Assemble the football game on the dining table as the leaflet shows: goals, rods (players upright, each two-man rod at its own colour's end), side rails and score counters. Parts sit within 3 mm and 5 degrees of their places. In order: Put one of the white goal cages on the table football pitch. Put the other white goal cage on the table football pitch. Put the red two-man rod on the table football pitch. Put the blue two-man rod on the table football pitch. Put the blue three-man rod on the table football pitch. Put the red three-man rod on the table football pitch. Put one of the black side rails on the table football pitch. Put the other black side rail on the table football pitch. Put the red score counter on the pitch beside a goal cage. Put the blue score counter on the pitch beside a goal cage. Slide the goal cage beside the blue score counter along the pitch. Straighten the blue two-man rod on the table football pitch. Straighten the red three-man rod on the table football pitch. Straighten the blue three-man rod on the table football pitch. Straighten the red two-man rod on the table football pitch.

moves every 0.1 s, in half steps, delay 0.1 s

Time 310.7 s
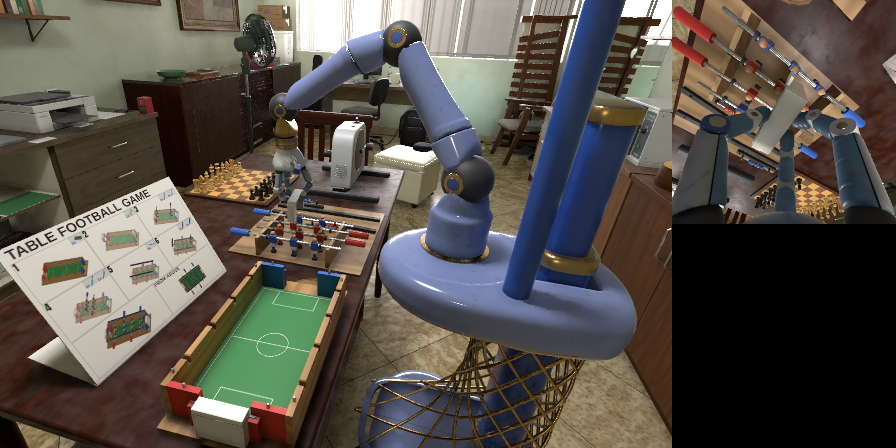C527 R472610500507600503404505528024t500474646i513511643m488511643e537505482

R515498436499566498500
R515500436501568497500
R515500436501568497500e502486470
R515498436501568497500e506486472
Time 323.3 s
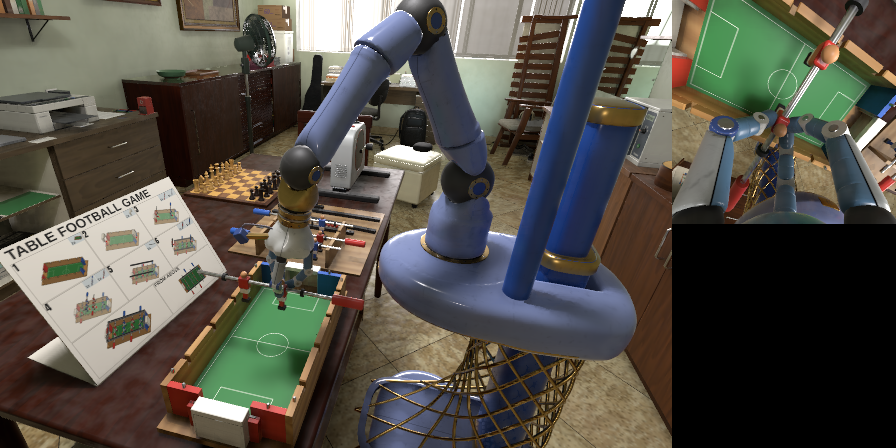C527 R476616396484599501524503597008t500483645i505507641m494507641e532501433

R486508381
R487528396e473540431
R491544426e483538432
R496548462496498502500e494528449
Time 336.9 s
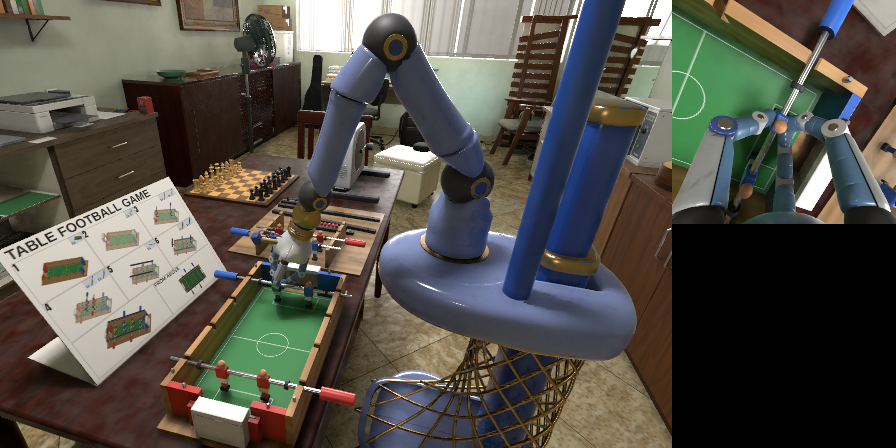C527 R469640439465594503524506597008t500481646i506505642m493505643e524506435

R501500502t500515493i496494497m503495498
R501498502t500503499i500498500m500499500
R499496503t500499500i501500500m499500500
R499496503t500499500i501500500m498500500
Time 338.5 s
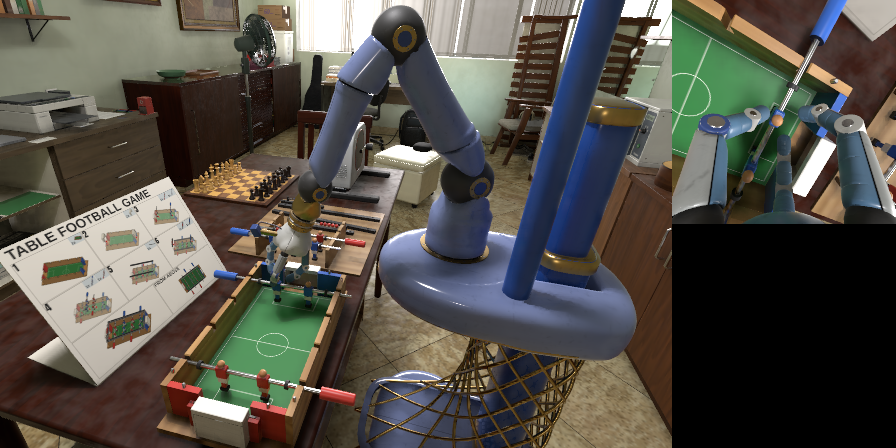C527 R469631440465594503524506597038t500473646i523514647m477513646e531501439

R505416554501502497500e568460566
R506452596504502494500
R508482620503502492500
R508494626504502494500
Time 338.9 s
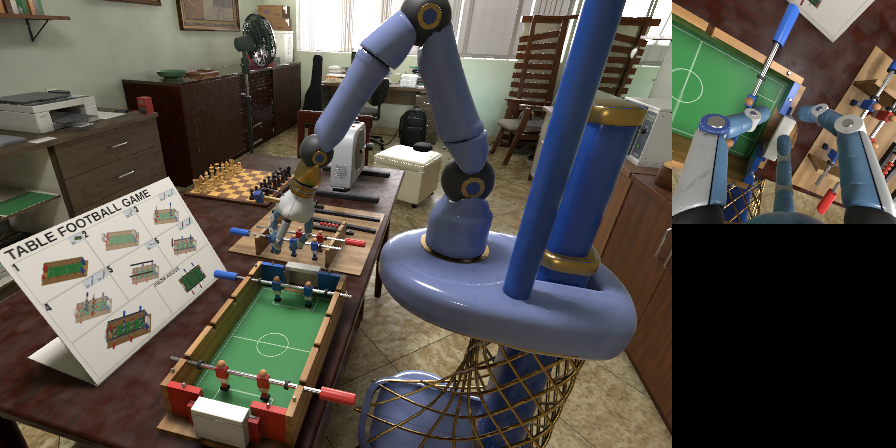C527 R470619454468595504525504597038t500473646i523514647m477513646e540495449

R511498627504502495500
R511502627
R509512619504504498500
R510528607
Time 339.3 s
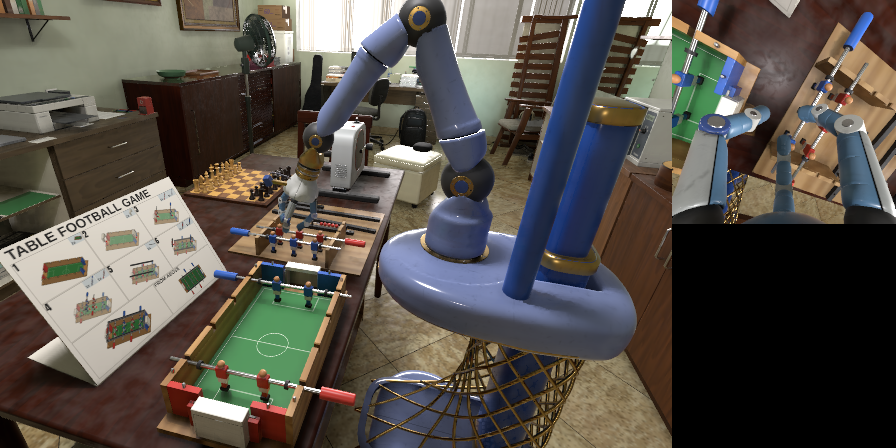C527 R473620484471595507527502596038t500473646i523514647m477513646e542497466

R506542573503502501500
R503546541
R500536513
R501522502
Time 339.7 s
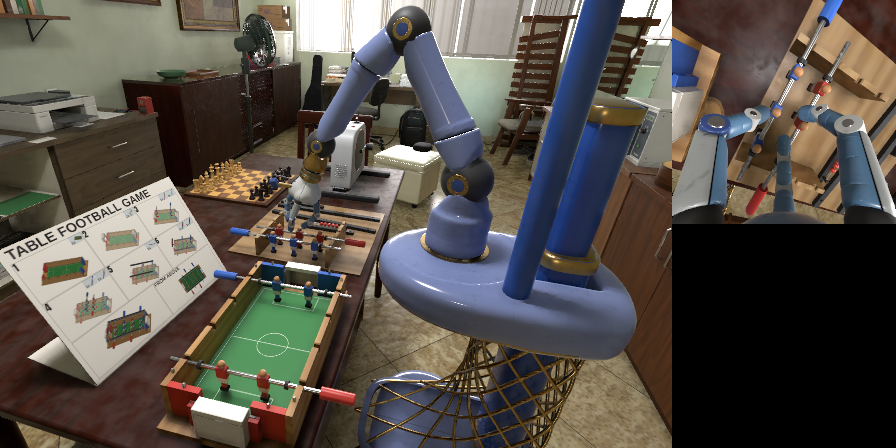C527 R473628494471595508527501596038t500473646i523514647m477513646e537502474

R500512500
hold
R500502500
hold
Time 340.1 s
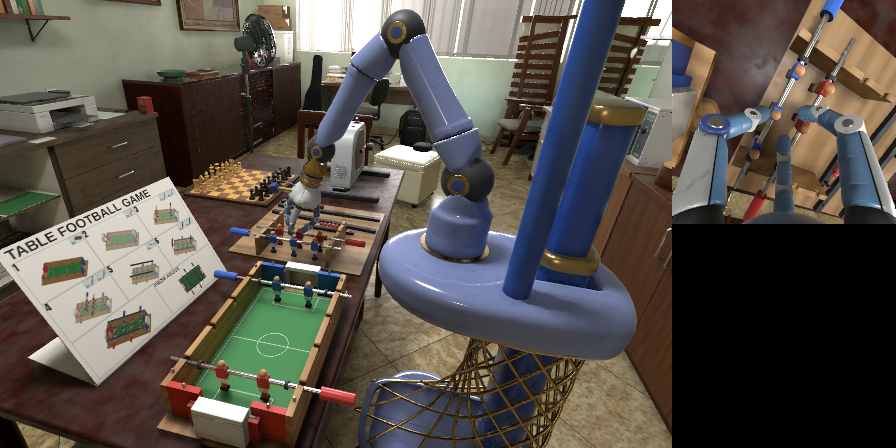C527 R474630494470595508527500596038t500473646i523514647m477513646e535503474

hold
R500518500
R500536500
R500542500498500501500
R500538500
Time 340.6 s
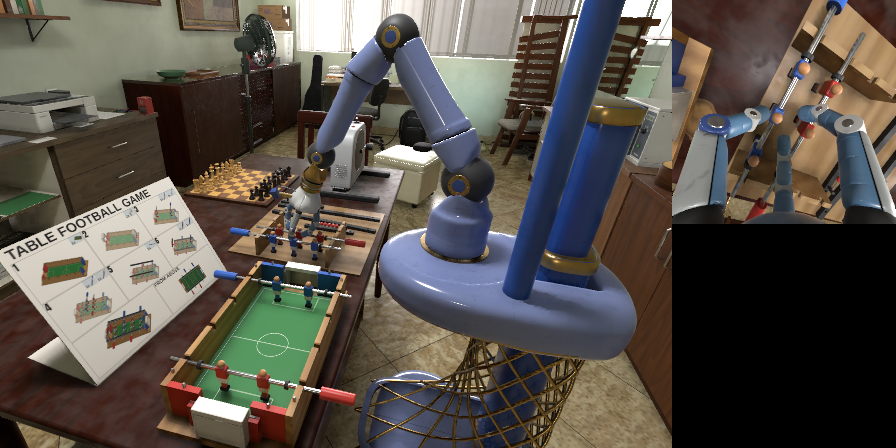C527 R473636494470595508527501596038t500473646i523514647m477513646e531506476

R500528500
R500518500
hold
hold
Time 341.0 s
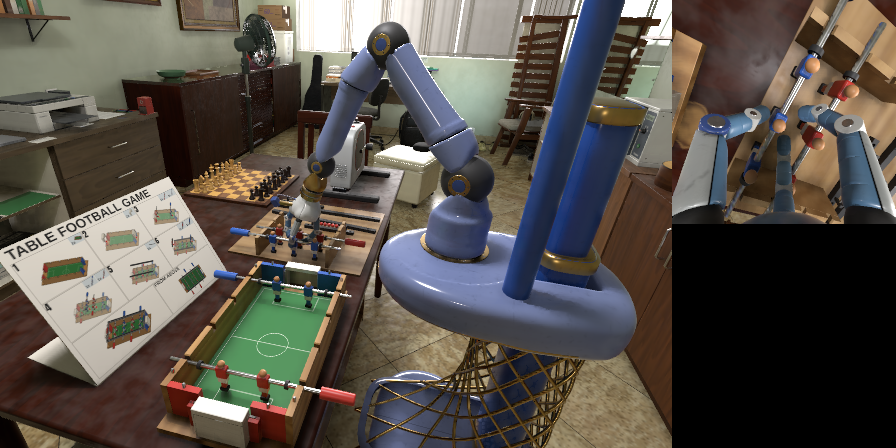C527 R473641494470595507527501596038t500473646i523514647m477513646e529508478

hold
Rt500505500i495497500m504498500
R499500498t500511500i490494500m509495500
Rt500512500i489494500m510494500
Rt500506500i498499499m505497500
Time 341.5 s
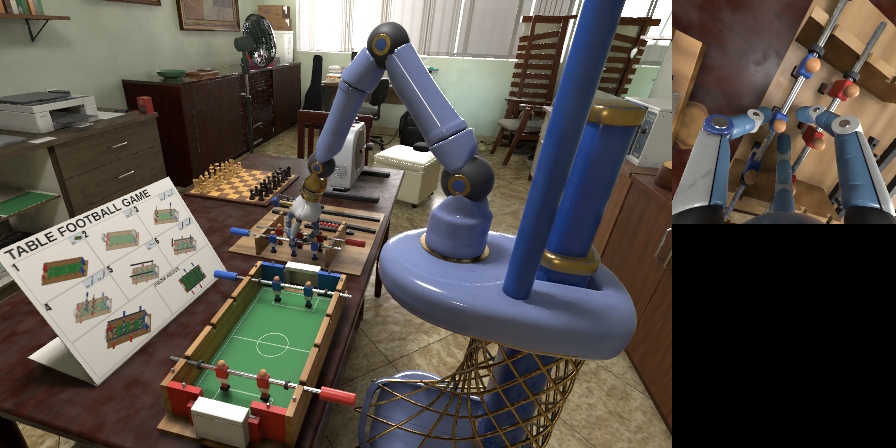C527 R473641494470595507527501596025t500480647i517510647m482510647e528508478

Rt500503497i496497496m504498497
Rt500510493i487492491m512493491
Rt500518489i479488485m520488485
Rt500519489i483489488m516489488
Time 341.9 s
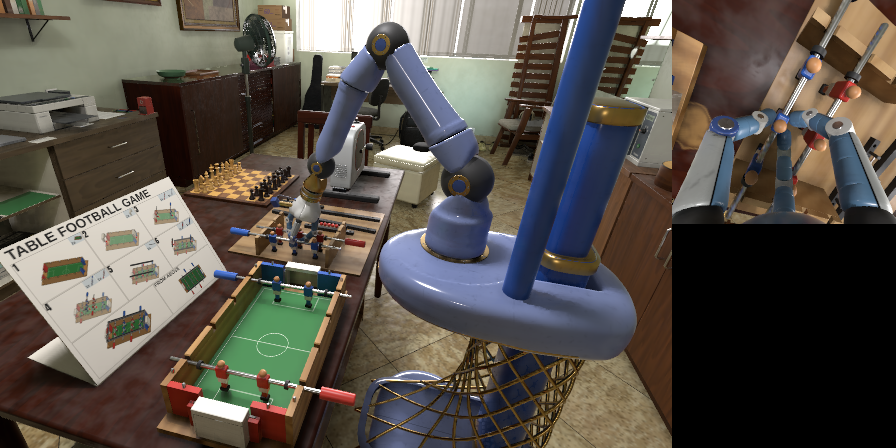C527 R473641494470595507527501596011t500482646i508507642m490507642e528508478

R503486501t500521489i489488492m510489493
R503460501t500520490i486489490m513489491
R501428497
R500400496t500518491i486488489m514488490e570452475
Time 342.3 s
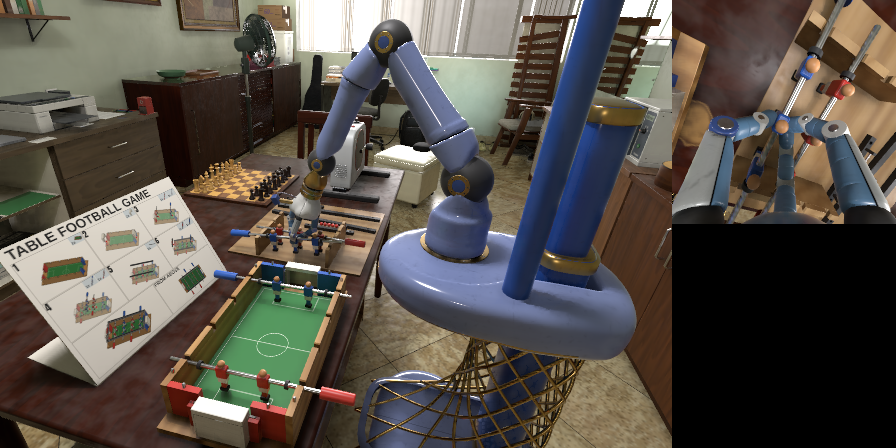C527 R474635494470595507527501596008t500483645i505507642m493507641e534504475

R498400474t500519490e568454463
R497420437e550460445
R494452400500498500500
R492480380499498503500
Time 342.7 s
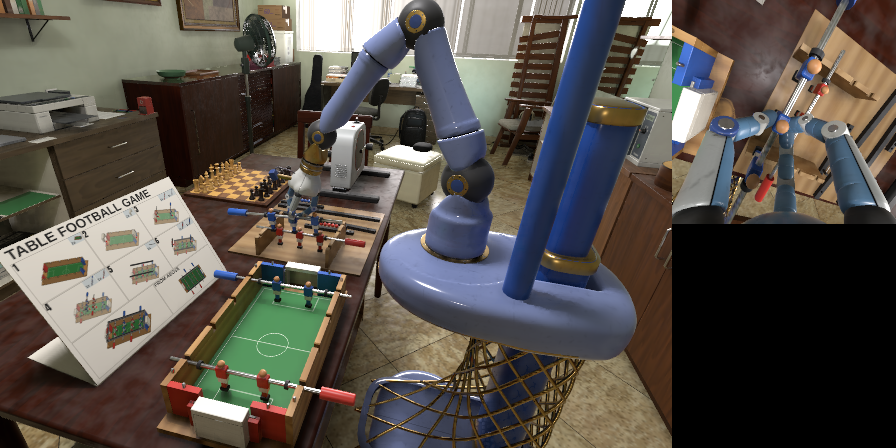C527 R473617485470595508527501596008t500483645i505507642m494507642e545495465

R493496373499498503500
R493500373499498503500
R494500375499496503500
R494500375
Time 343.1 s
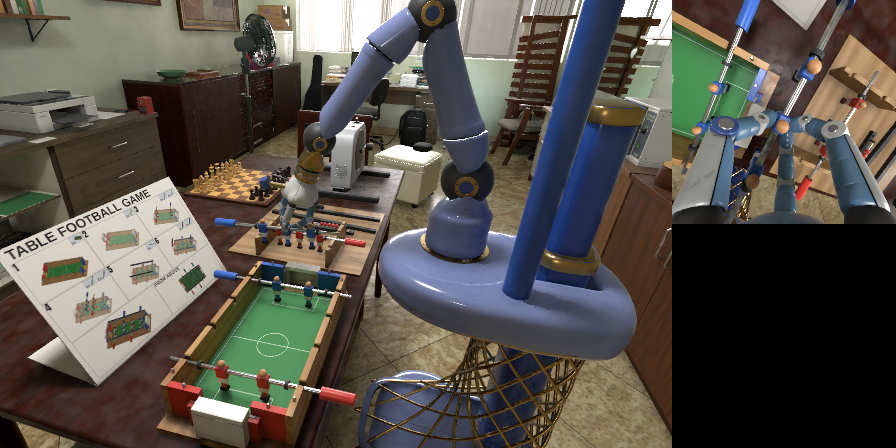C527 R472616459468594507526501597008t500483645i505507642m494507642e544494451

R493498373497498504500
R493498373497498504500
R494500375
R494500375499498503500
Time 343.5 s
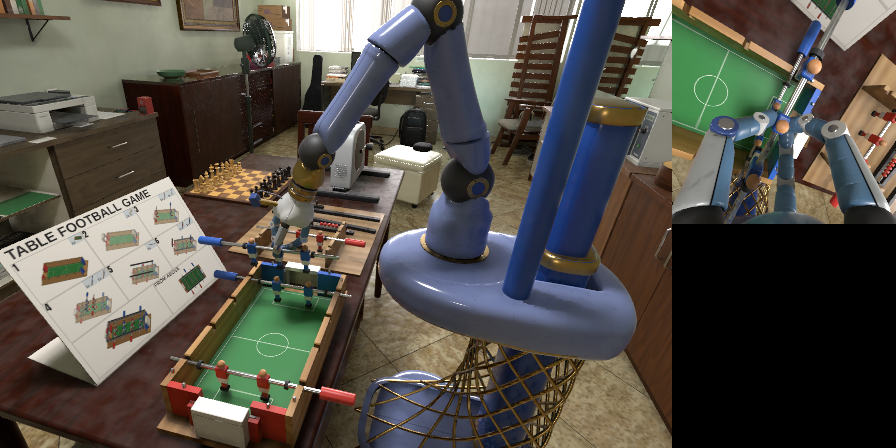C527 R470615435466594506524502597008t500483645i505507642m494507642e544494441

R493500373499496503500
R493498373497496504500
R495512386
R495534403e490530420
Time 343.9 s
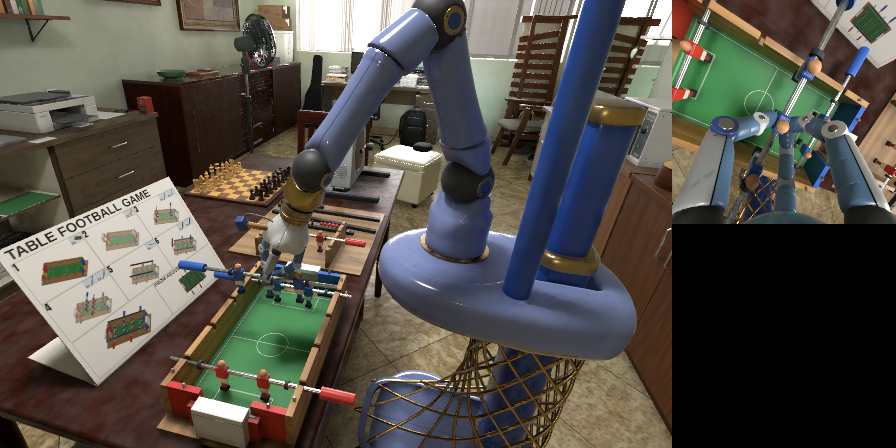C527 R469616405464593505523503597008t500483645i505507642m494507642e541498425

R497546434499498503500e492534419
R499544467e494528440
R499534494e495520464
R500522500e498512479
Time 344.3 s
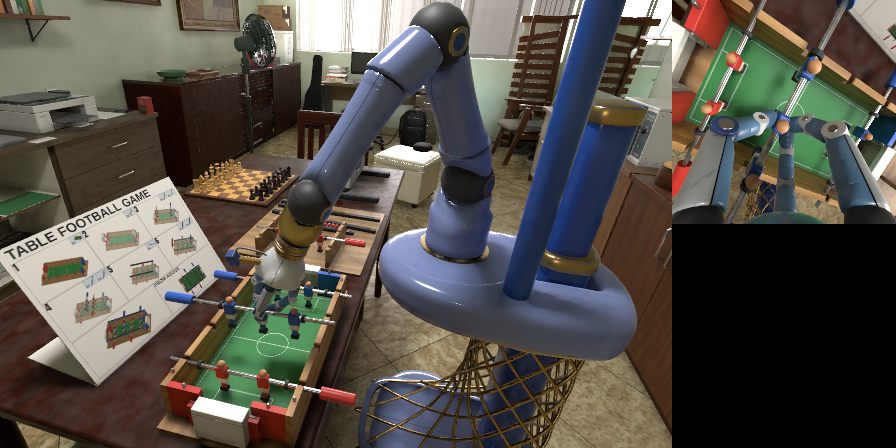C527 R468625393464593505522503598008t500483645i505507642m494507642e539504412

R500510500e501506488
R501504502e503502492
Re502502495
hold
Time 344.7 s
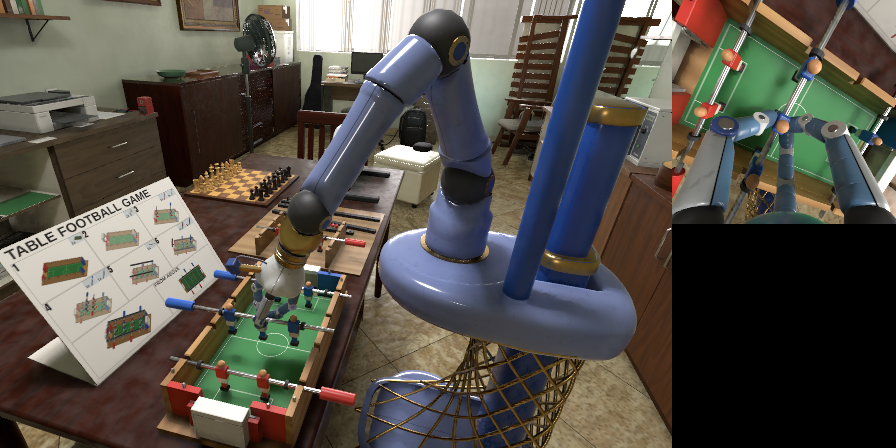C527 R468627393463593504522504598008t500483645i505507642m494507642e539505410

hold
R500516500498500501500
R500532496497502504500e496520471
R500534496497502504500e499522467
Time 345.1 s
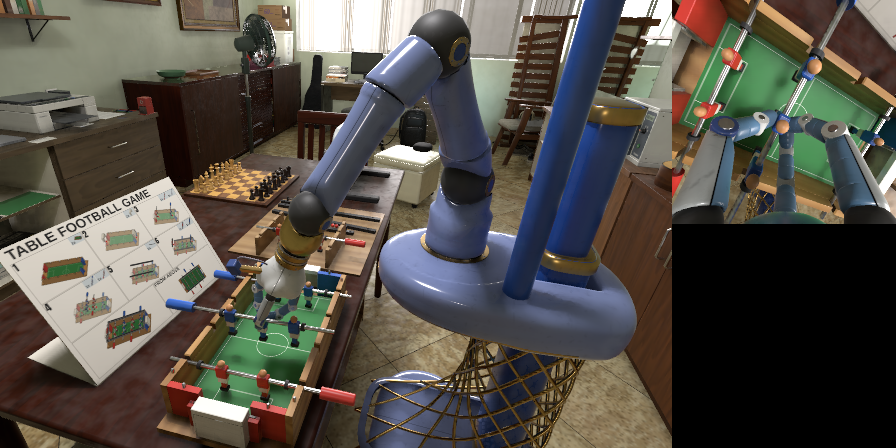C527 R468629393463593504522504598008t500483645i505507642m494507642e538506409

R501524497e499516476
R501516502e499512485
R500514500
R502512499
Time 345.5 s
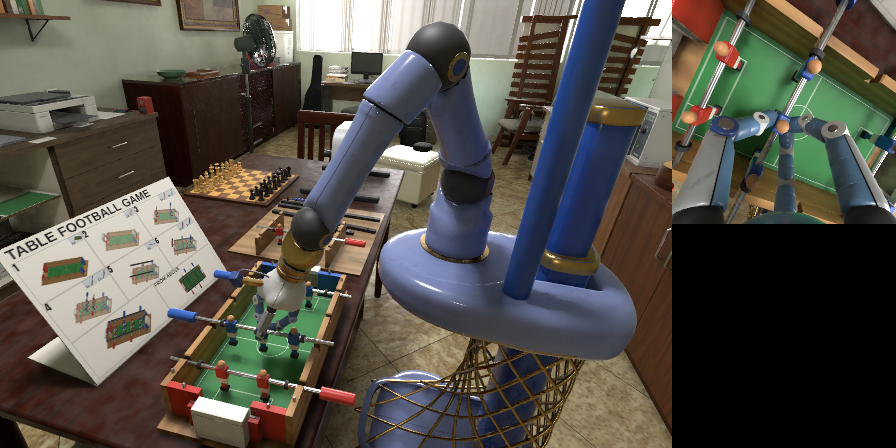C527 R468635393462592503522506597008t500483645i505507642m494507642e538510403

R500512500
R501516502
R501518502
R501514502
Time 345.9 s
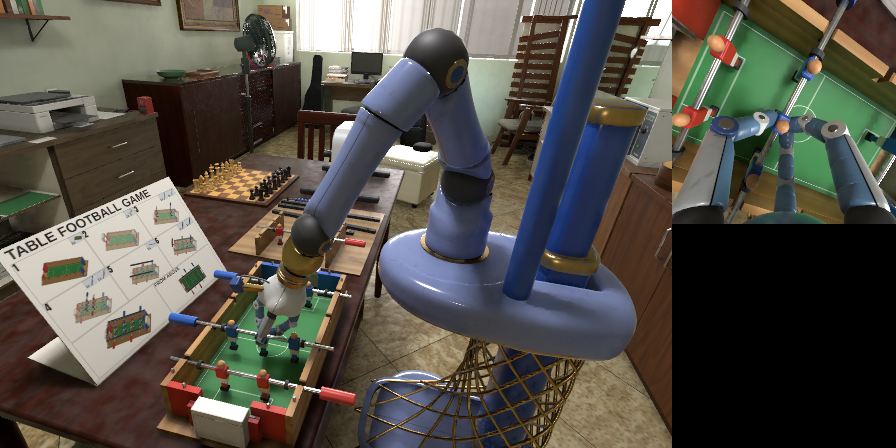C527 R468638393462592503522506597008t500483645i505507642m494507642e537512402

R501512502
hold
hold
hold
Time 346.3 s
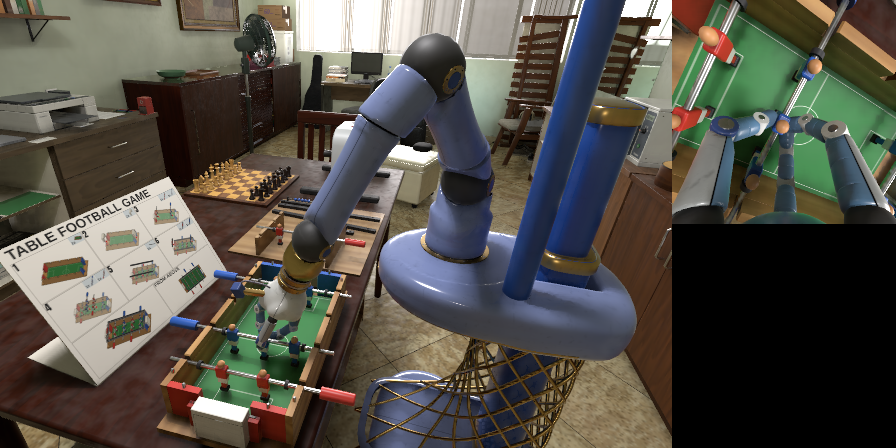C527 R468640393462592503522506597007t500483645i505507642m494507642e536513401

R501502502
R502502504
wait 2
R500500504t500510495i493494495m507494495
R500498504t500501500i499500500m501500500
R501496502t500499500i501501500m499501500
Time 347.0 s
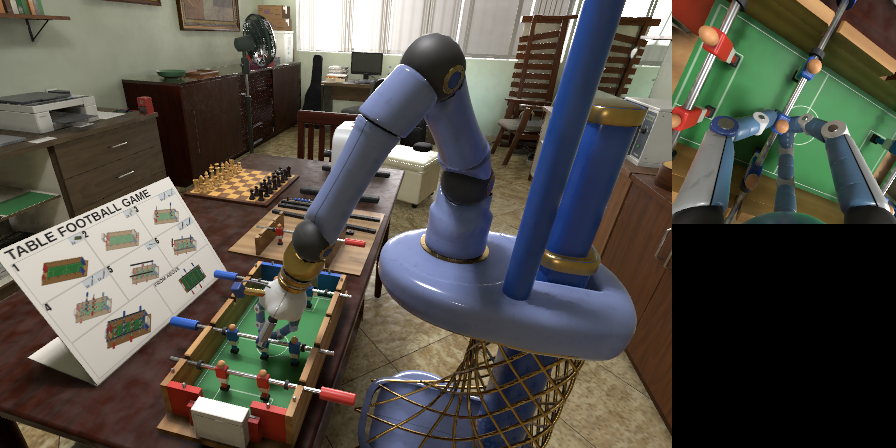C527 R468640393461592503522506597008t500482646i505507642m494507642e536513401

R501496502t500499500i501501500m499501500
Rt500499499i502501500m498501500
Rt500499499i502501500m498501500
Rt500493500i511505502m490504502
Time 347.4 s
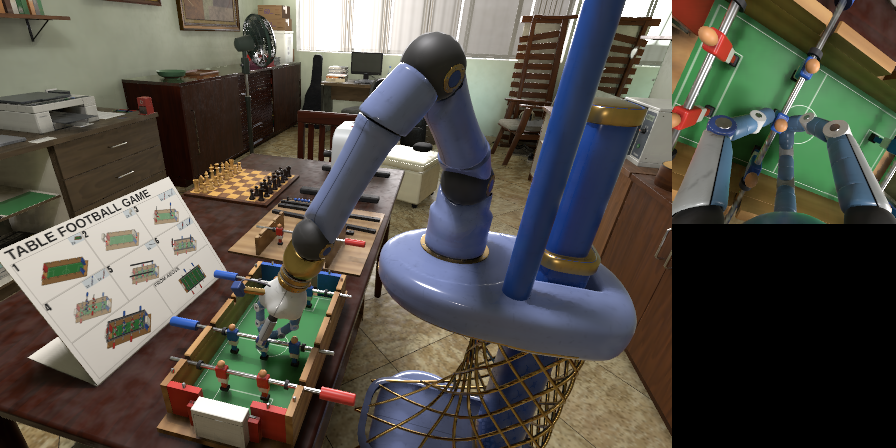C527 R468639393462592503522506597013t500479646i507508642m492508642e536513401

Rt500491500i513505503m488505503
Rt500494500i512504503m489504503
Rt500499500i508502502m492502502
hold
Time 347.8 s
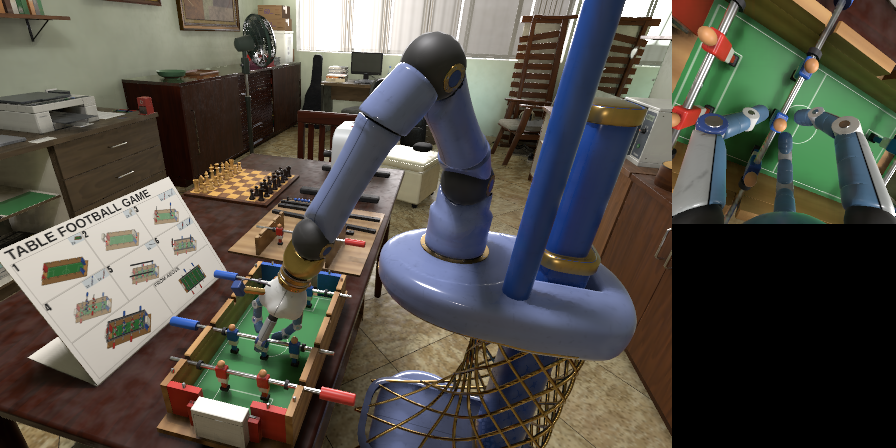C527 R468639393462592503522506597034t500471646i519513645m481513645e536513402

Rt500499501m498500501
R500482500t500500501i500499500m500500501
R500456500t500504499i495497499m505497499
R500426509t500502500i501500501m500501500
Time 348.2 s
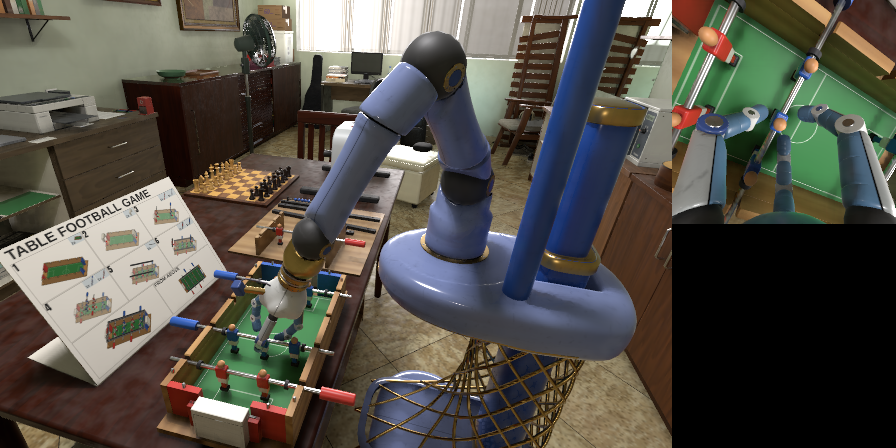C527 R468637393462592503522506597038t500471647i523513646m477513646e538510404

R502402521t500501500m499501500
R505414554498500496500
R506450596499500494500i501501500
R507482622499502494500
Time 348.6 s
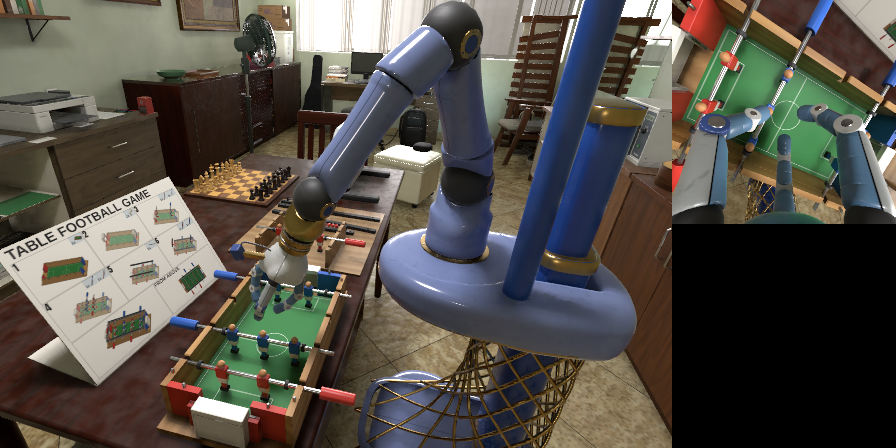C527 R469620401463593502522507597037t500473647i523513647m477513646e544499419

R508496629499502494500
R510498630499502494500
R509498632499502494500
R509500632499502494500
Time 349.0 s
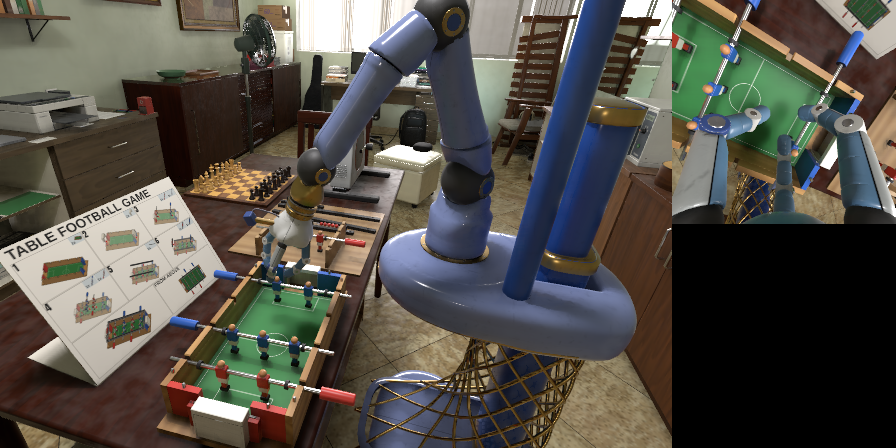C527 R471619425466594502523507597037t500473647i523513647m477513646e543496432

R509500631
R509500631503502496500
R509498632
R509500632504502498500e501502567
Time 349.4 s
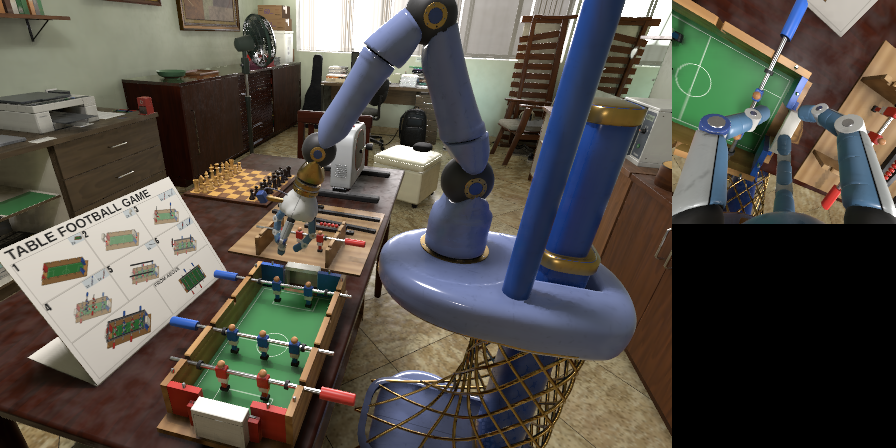C527 R473619452469595502525506597037t500473647i523513647m477513646e543494448

R511500631505502497500e502506564
R511500631506502499500
R510500630504504500500
R510510625504504500500
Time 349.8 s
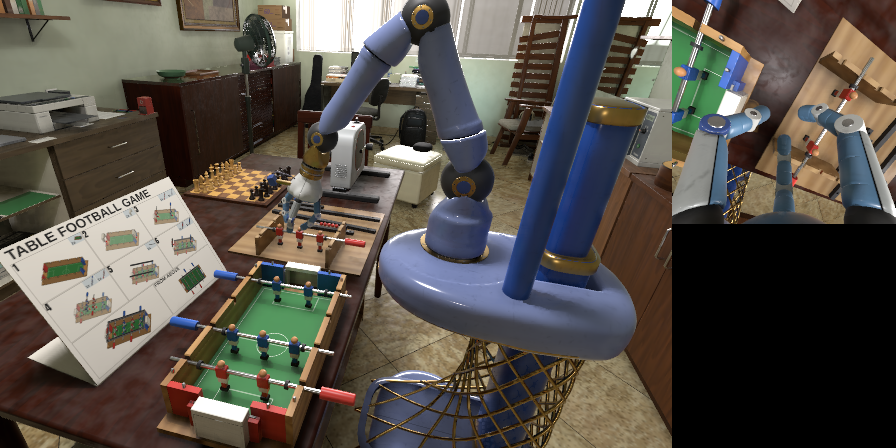C527 R475619480470595504525503597037t500473647i523513647m477513646e543496462

R510524616507502501500
R506538587
R504546547
R500540518
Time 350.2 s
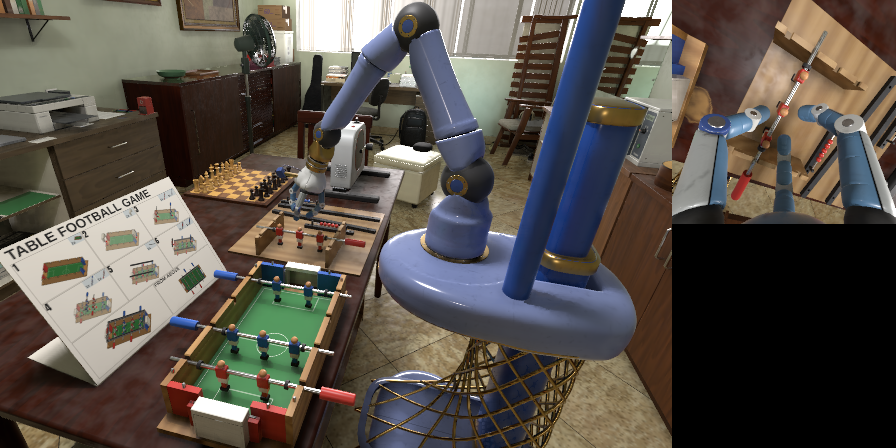C527 R477625505470595508527501596037t500473647i523513647m477513646e540502477

R500526504
R500514500
hold
R502502499
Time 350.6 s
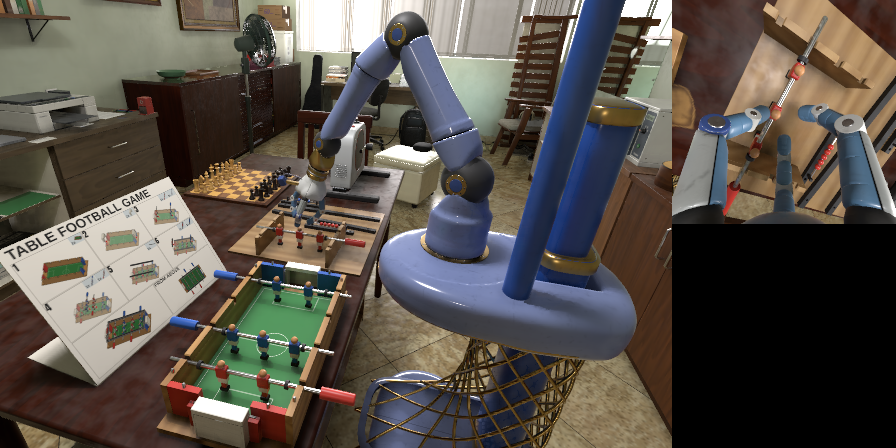C527 R477630506470595508527500596037t500473647i523513647m477513646e538504479

hold
R500500500
hold
hold
R500512500502500499500
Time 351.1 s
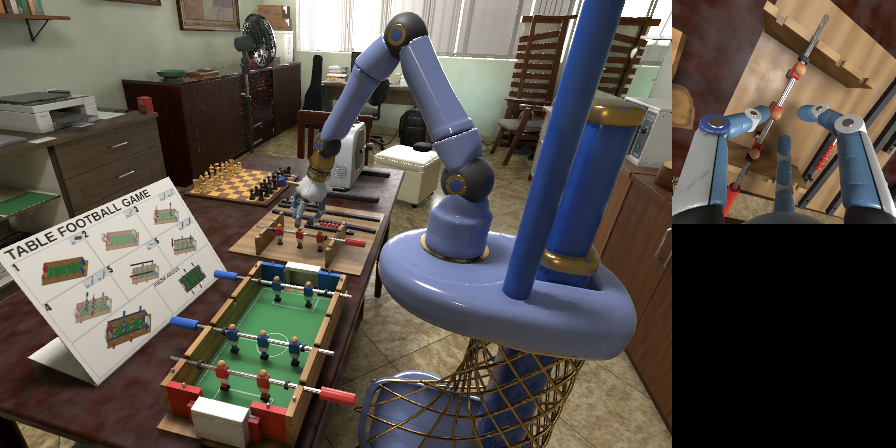C527 R477630506470595508527500596037t500473647i523513647m477513646e538504479

R500530500504500498500
R500540500
R500540500
R500532500
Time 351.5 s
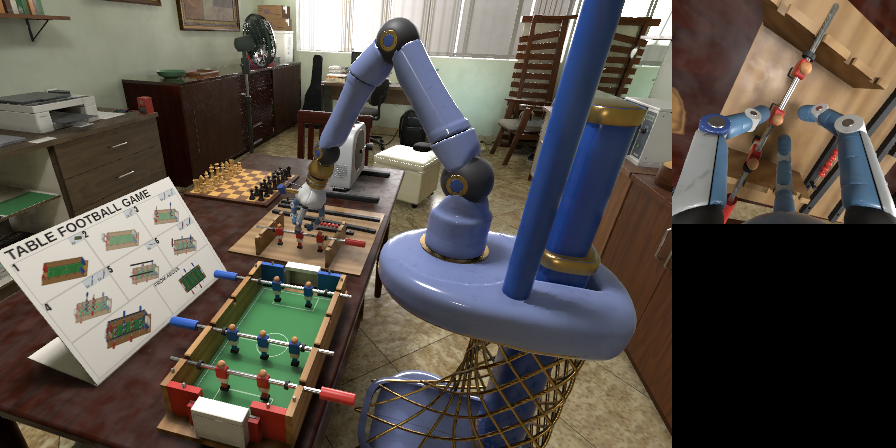C527 R477637506471595510527499596037t500473647i523513647m477513646e533507481

R500522500
R500510500
R500504500
hold
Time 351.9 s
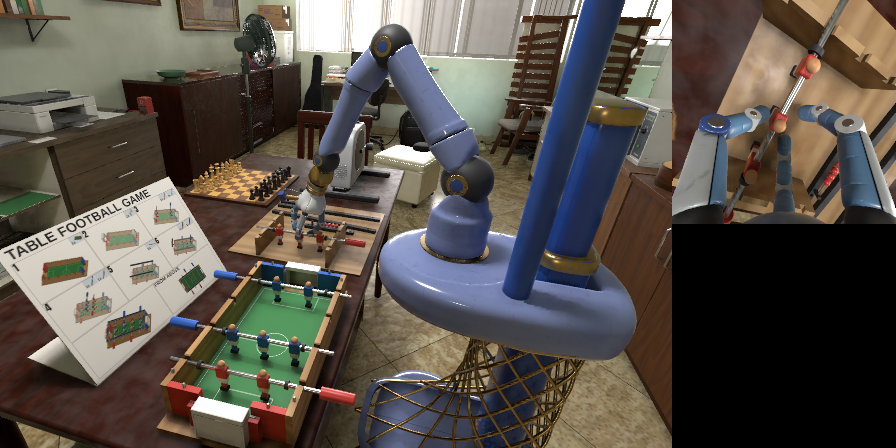C527 R477641506471595510527498596037t500473647i523513647m477513646e531509482

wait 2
Rt500506500i495497500m504497500
Rt500512500i490494500m509494500
Rt500512500i489494500m510494500
Rt500501499i498499499m502499499
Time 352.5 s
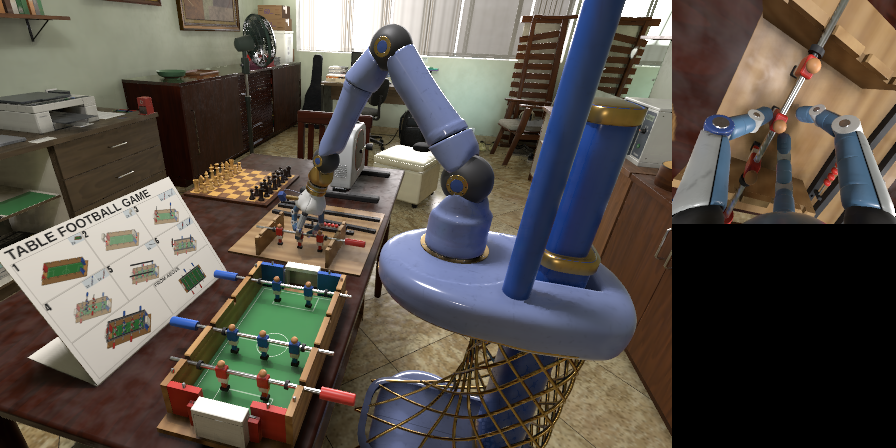C527 R477641506471595510527498596024t500480647i517510647m482510647e531509482

Rt500504496i495497496m504498496
Rt500512493i488493491m512493492
Rt500520489i479488485m520488486
R502498499i484490489m517490489
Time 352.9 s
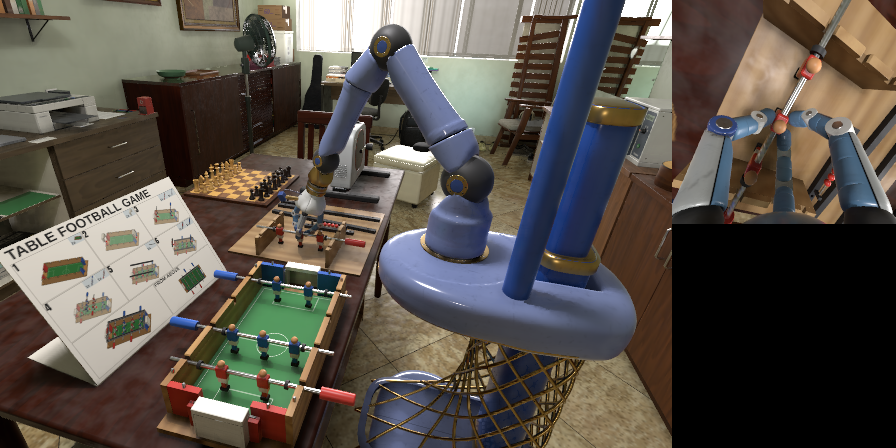C527 R477641506471595510527498596014t500481646i511507643m488507643e531509482

R502482499t500522489i489489492m511489492
R500456500t500520490i487489491m513490491
R499424498
R502396495
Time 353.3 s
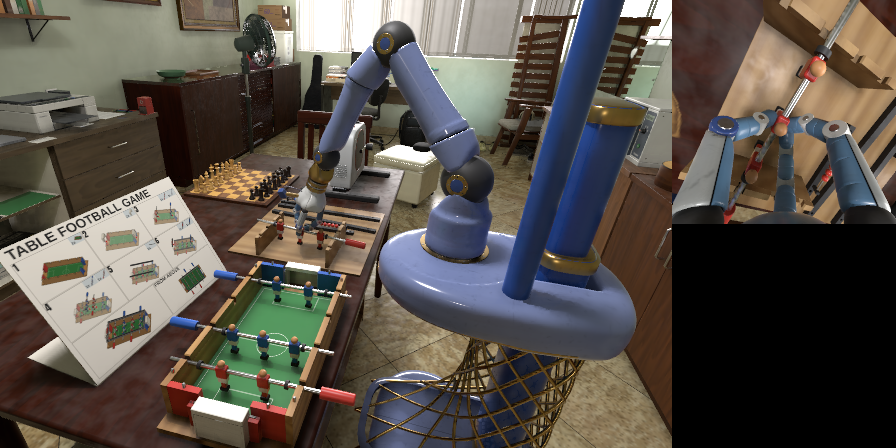C527 R477636506471595510527498596008t500483645i505507641m493507642e533507480

R501400466m513489490
R497428425499498498500
R493460391496498497500
R493484378496498497500
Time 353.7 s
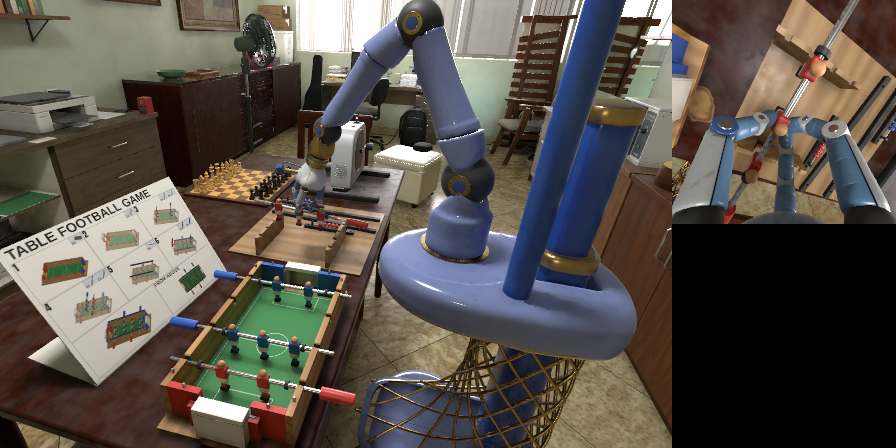C527 R477617496471595510527499596008t500483645i505507641m493507642e544495463

R495496372496498497500
R494500370496498497500
R494500370496496497500
R495498372496496497500
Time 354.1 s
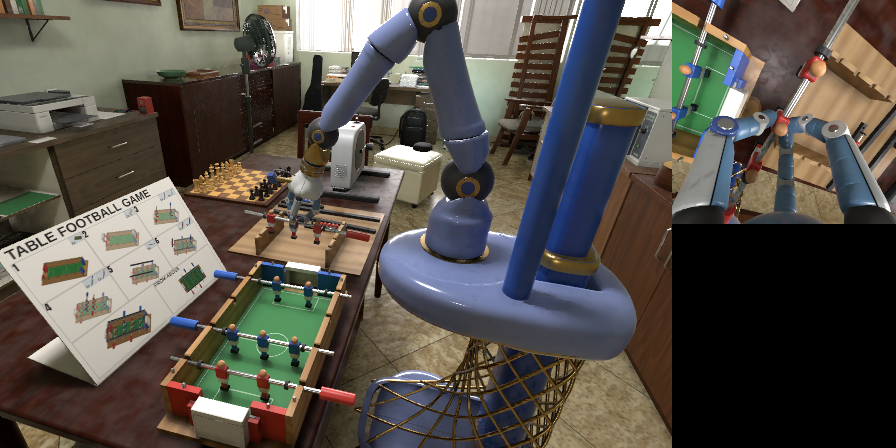C527 R476616472472596508526500597008t500483645i505507641m493507642e545494454

R496498369496498497500e500500460
R496500369495498498500e496502462
R495500372495498498500
R495500372495498498500
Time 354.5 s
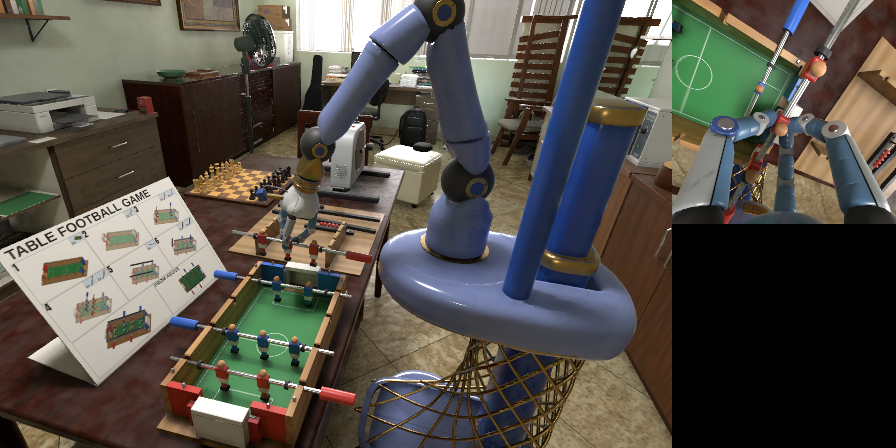C527 R475616444473596505524501597008t500483645i505507641m493507642e545493444

R495512381496498497500
R497532398496498497500
R496544430
R499546467497498499500
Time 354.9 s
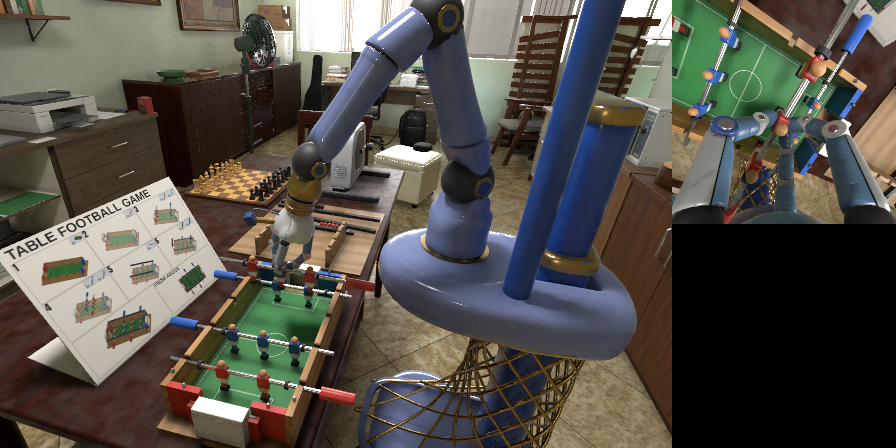C527 R474620417475597503522503597008t500483645i505507641m493507642e539498431

R500536491
R500522500
R501510502
R501504502
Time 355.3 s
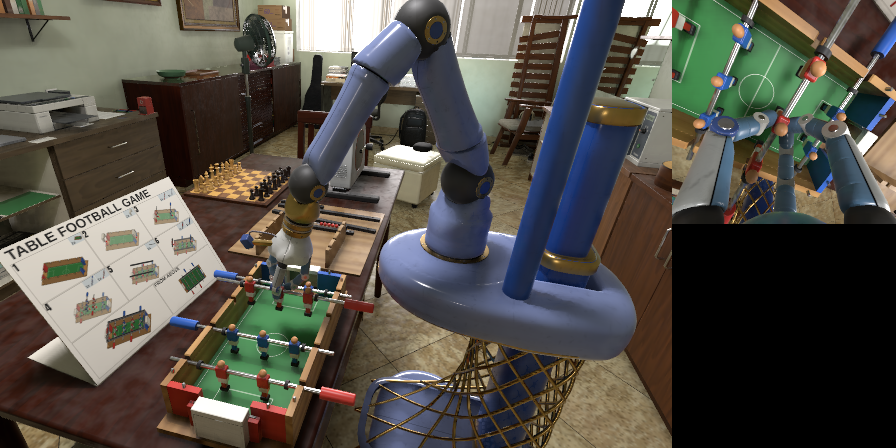C527 R473627415475597502522504598008t500483645i505507641m493507642e535500428

hold
R500500500
hold
hold
R500502500
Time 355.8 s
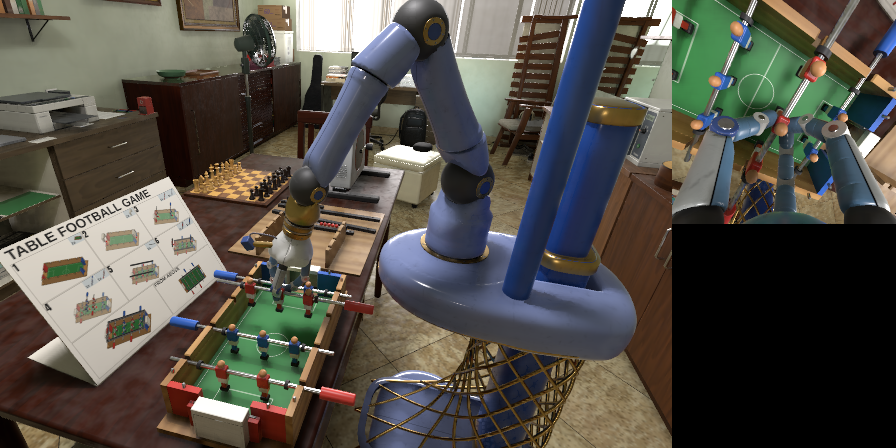C527 R473628415475597502522504598008t500483645i505507641m493507642e535500428

R499518498497500499500
R498534496496498500500
R497534499
R500524500497500499500
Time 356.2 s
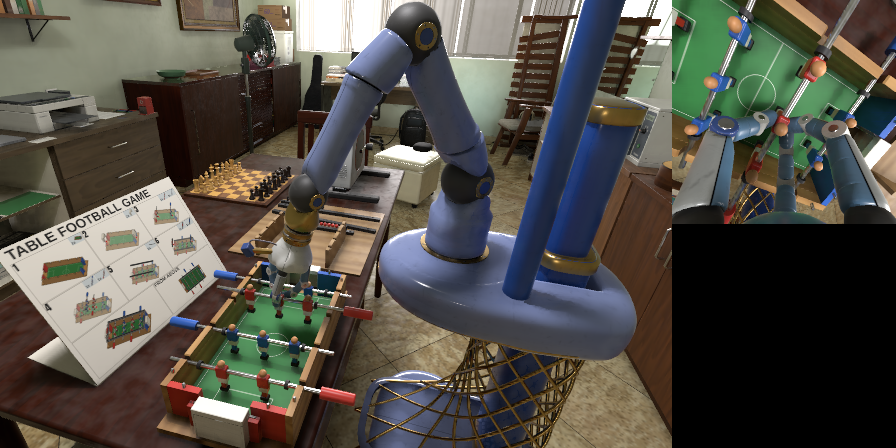C527 R473632415475597500521506598008t500483645i505507641m493507642e532502428

R503518501
R500516500
R500518500
R501518502
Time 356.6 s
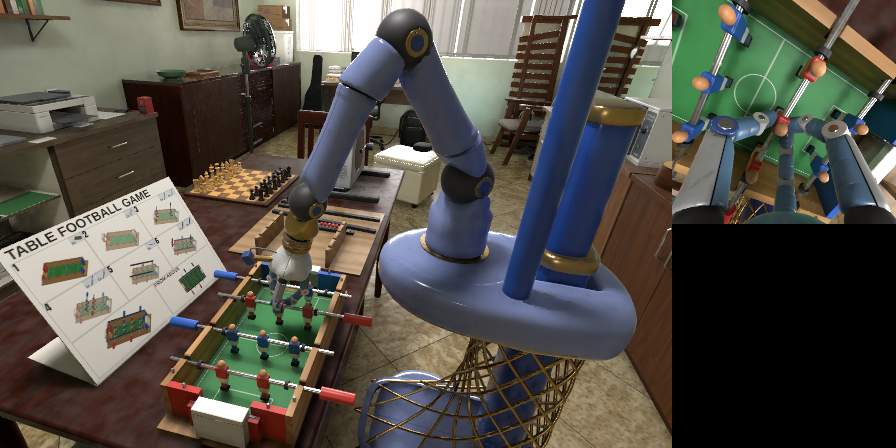C527 R473637414475597499521506597008t500483645i505507641m493507642e528505427

R501516502
R501514502
R501508502
hold
